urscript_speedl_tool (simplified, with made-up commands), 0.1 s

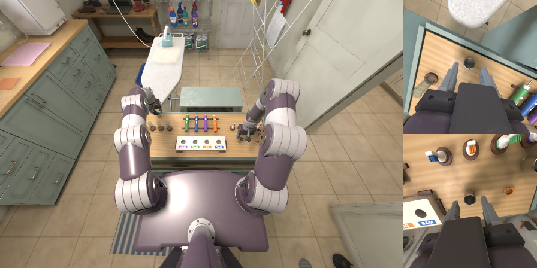R 272 784 425, 0 100 1, 100 0 0, 52. L -326 773 631, -4 98 20, 97 -1 23, 52. Base. Head 0 60. Camera 863, 0 87 49, 100 0 0

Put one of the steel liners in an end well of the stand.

right: speedl(in_tool([0.000, 0.005, 0.073, 0.00, -0.02, 0.05]), a=5)
right: rq_move(114)
left: speedl(in_tool([0.000, 0.000, 0.000, 0.00, 0.00, 0.00]), a=5)
left: rq_move(114)
set_base([0.000, 0.000, 0.00])
set_head([0.00, 0.00])
